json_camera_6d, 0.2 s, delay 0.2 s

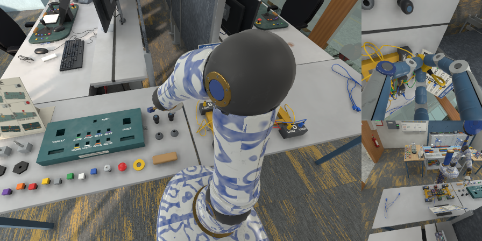R -23 -83 743, 10 -7 99, 12 -99 -8, 6, tips 0 -7 145, 11 6 146, -12 5 145. Base. Camera 1585, 0 -58 -81
{"arm": {"position": [-0.023, -0.083, 0.743], "rotation": [-0.987, -0.131, 0.092, 0.123, -0.989, -0.083], "gripper": 0.006, "thumb": [0.000, -0.007, 0.145], "index": [0.011, 0.006, 0.146], "middle": [-0.012, 0.005, 0.145]}, "base": [0.000, 0.000, 0.000]}

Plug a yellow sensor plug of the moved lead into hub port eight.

{"arm": {"position": [0.005, -0.085, 0.744], "rotation": [-0.984, -0.116, 0.137, 0.114, -0.993, -0.021], "gripper": 0.000, "thumb": [0.000, -0.005, 0.144], "index": [-0.008, 0.001, 0.136], "middle": [0.007, 0.003, 0.135]}, "base": [0.000, 0.000, 0.000]}
